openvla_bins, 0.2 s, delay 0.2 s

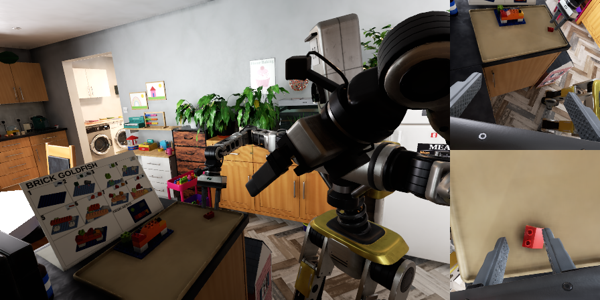R -59 221 951, -7 100 -6, -91 -4 41, 46. L 90 37 358, -35 52 78, 82 -23 52, 110. Base. Camera 1413, -7 -97 -25

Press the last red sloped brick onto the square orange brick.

128 128 128 131 154 134 106 128 128 128 128 128 128 255 128 128 128
